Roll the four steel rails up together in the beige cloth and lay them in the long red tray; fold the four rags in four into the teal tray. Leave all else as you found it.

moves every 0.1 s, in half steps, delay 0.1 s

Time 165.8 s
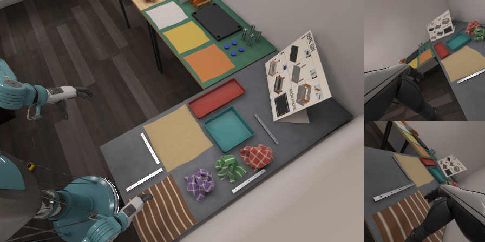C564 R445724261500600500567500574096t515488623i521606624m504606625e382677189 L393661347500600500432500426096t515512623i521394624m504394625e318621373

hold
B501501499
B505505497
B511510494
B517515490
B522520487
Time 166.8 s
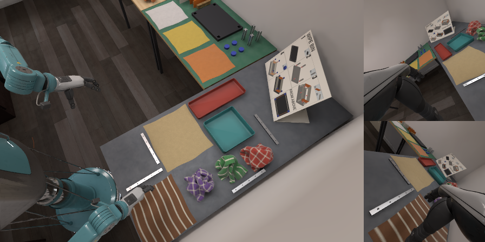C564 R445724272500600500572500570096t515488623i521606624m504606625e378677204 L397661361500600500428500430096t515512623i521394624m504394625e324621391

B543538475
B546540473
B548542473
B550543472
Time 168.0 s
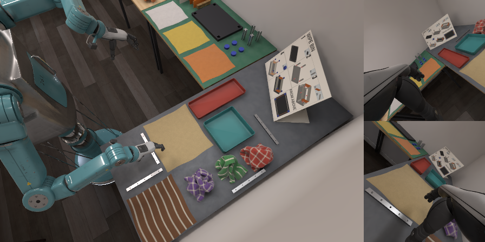C564 R453724322500600500587500549096t515488623i521606624m504606625e370677273 L430661420500600500413500451096t515512623i521394624m504394625e367621468

B541536476
B537533478
B534530481
B529526483
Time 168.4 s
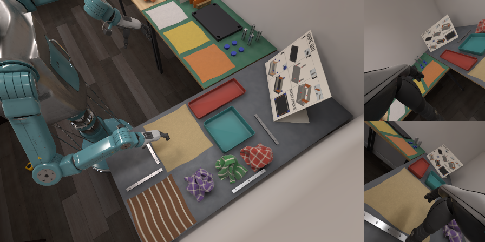C564 R458724336500600500591500542096t515488623i521606624m504606625e372677293 L442661435500600500409500458096t515512623i521394624m504394625e383621488

B524522486
B519517489
B515513492
B509508495
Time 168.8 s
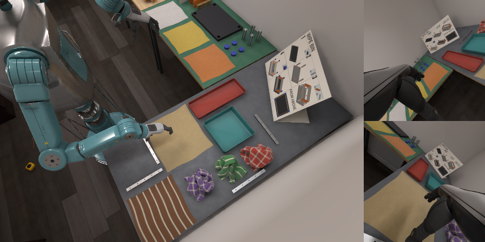C564 R462724344500600500593500538096t515488623i521606624m504606625e374677307 L451661445500600500407500463096t515512623i521394624m504394625e395621501

B504503498
hold
hold
hold
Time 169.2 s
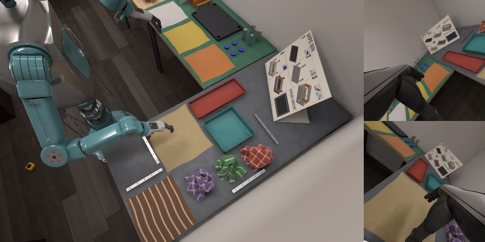C564 R462724345500600500593500537096t515488623i521606624m504606625e374677308 L452661445500600500407500463096t515512623i521394624m504394625e396621502

hold
hold
hold
hold
L500502500
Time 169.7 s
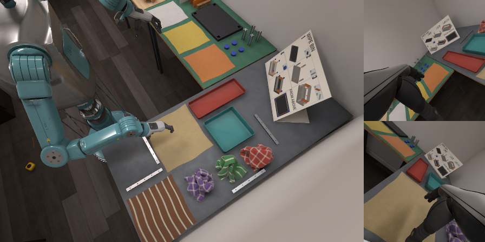C564 R462724345500600500593500537096t515488623i521606624m504606625e374677308 L452661446500600500407500463096t515512623i521394624m504394625e396621502

R500498500e502504498 L500508500e502524498
Re502510496 L500514500e504540498
Re501512494 L500518500e504544498
Re503514494 L502522500e504544498
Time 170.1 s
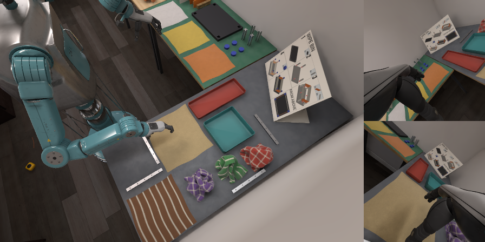C564 R462724345500600500593500537096t515488623i521606624m504606625e374678307 L452663446500600500407500463096t515512623i521394624m504394625e396628501

Re505518494 L500526500e506548497
Re505522492 L500532500e506552497
Re507524491 L500534500e508556497
R500498500e507526491 L500538500e508560495
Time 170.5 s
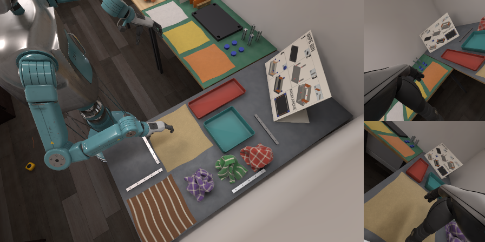C564 R462724345500600500593500537096t515488623i521606624m504606625e375682306 L452669446500600500407500463096t515512623i521394624m504394625e397636501

Re509526489 L500540500e508560495
Re509526489 L500542500e510562497
Re511528491 L500544500e510564495
Re511528491 L500544500e510564495
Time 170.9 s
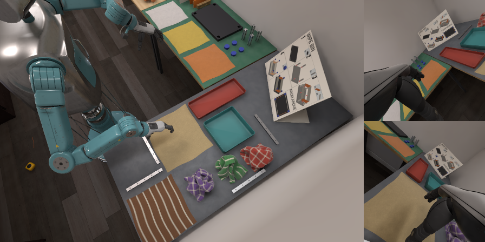C564 R462724345500600500593500537096t515488623i521606624m504606625e377689304 L452679446500600500407500463096t515512623i521394624m504394625e399653500

Re511528491 L500544500e510564495
Re513528493 L500544500e510564495
Re513528493 L502542500e510562495
Re513528493 L500540500e511560493
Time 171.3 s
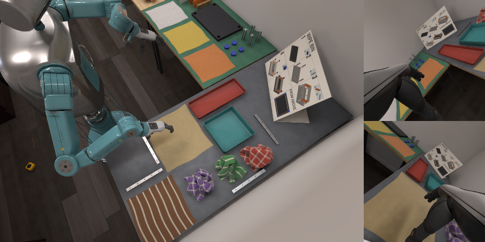C564 R462724345500600500593500537096t515488623i521606624m504606625e379695302 L452688446500600500407500463096t515512623i521394624m504394625e401667499

Re514528495 L500538500e511560493
Re516528495 L500536500e512550497
Re514524495 L500532500e512534503
R500502500e512520497 L500528500e510522505
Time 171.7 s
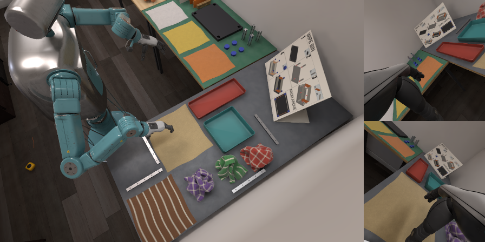C564 R462724345500600500593500537096t515488623i521606624m504606625e382701301 L452696446500600500407500463096t515512623i521394624m504394625e404677499

Re510516497 L500522500e508516505
R500502500e508514497 L498518500e508512505
Re506510499 L498514500e506508503
R500502500 L500510498e502504502
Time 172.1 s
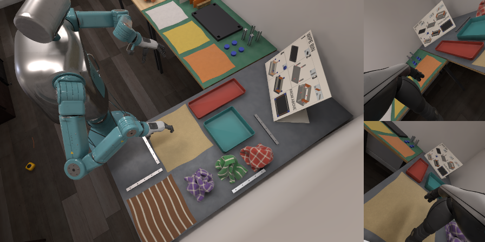C564 R462724345500600500593500537096t515488623i521606624m504606625e384703300 L452700446500600500407500463096t515512623i521394624m504394625e405680500

Le502500502
R500502500 L500500500
hold
hold
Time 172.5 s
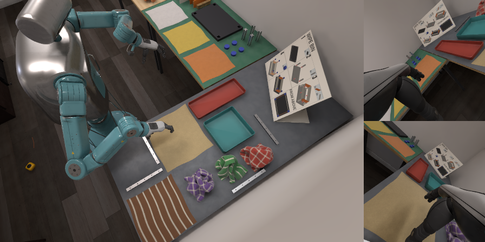C564 R462724346500600500593500537096t515488623i521606624m504606625e384704300 L452700446500600500407500463096t515512623i521394624m504394625e406680500

hold
L500502500 B501500498
B506502492
B513504483
B519506474
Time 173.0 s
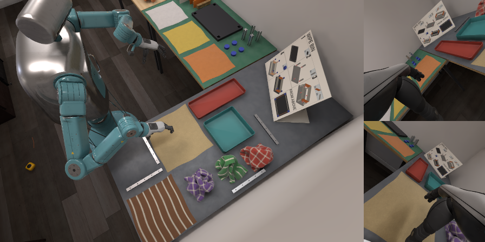C564 R462724344500600500593500536096t515488623i521606624m504606625e384704301 L453700445500600500406500465096t515512623i521394624m504394625e410680500

B526508466
B532509458
B537510450
B542512444
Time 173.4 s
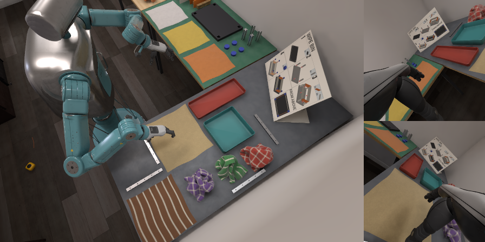C564 R464724338500600500597500525096t515488623i521606624m504606625e381704305 L467701439500600500403500476096t515512623i521394624m504394625e433680499

B547513438
B550514433
B553514429
B556514425
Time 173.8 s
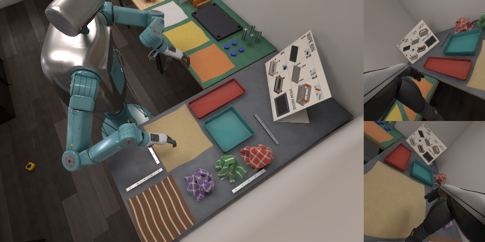C564 R466724328500600500600500505096t515488623i521606624m504606625e377704312 L489701426500600500400500496096t515512623i521394624m504394625e468680491

B558515422
B560515421
B560515421
B559515422
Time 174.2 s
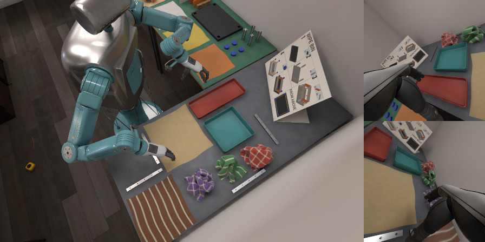C564 R465724314500600500598500480096t515488623i521606624m504606625e375704320 L511701404500600500402500520096t515512623i521394624m504394625e507680472

B557515424
B556514426
B553514429
B550513433
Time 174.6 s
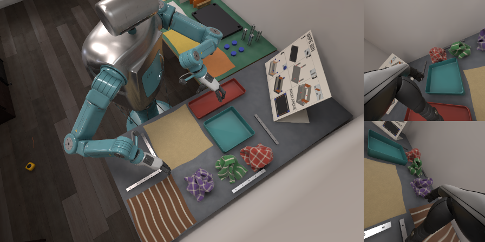C564 R461724302500600500591500458096t515488623i521606624m504606625e375704329 L527701378500600500409500543096t515512623i521394624m504394625e539680445

B545512439
B541511446
B536510452
B530509459
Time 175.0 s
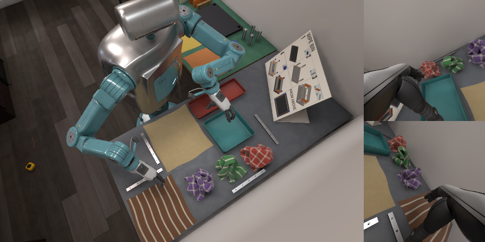C564 R456724293500600500581500442096t515488623i521606624m504606625e376704335 L535701356500600500419500558096t515512623i521394624m504394625e558680421

B524508467
B518506476
B511504485
B505501493
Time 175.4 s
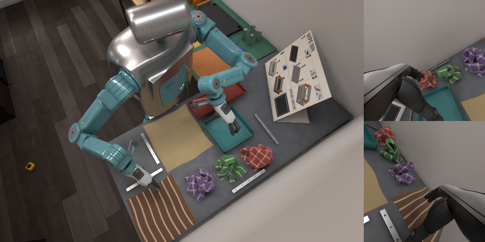C564 R453724289500600500576500435096t515488623i521606624m504606625e377704338 L537701345500600500424500565096t515512623i521394624m504394625e564680411

hold
hold
hold
hold
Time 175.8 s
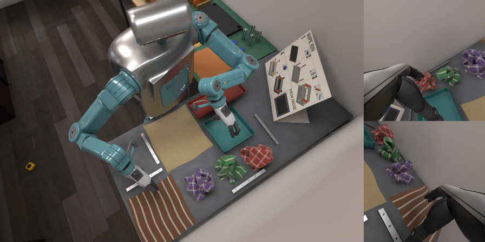C564 R452724289500600500575500434096t515488623i521606624m504606625e377704338 L537701343500600500425500566096t515512623i521394624m504394625e565680409

hold
R536494506498502499500t500501501i500499501m500498500 L524506505500488500500t500499500i500501500m500502500e514486512
R574488510497506497500t500504501i500498501m500499500 L549514513500478500500t500496501i500503501e529472525
R590484512497508497500t500516504i500490503m500494501 L561518516500472500500t500484504i500510503m500506501e532464528
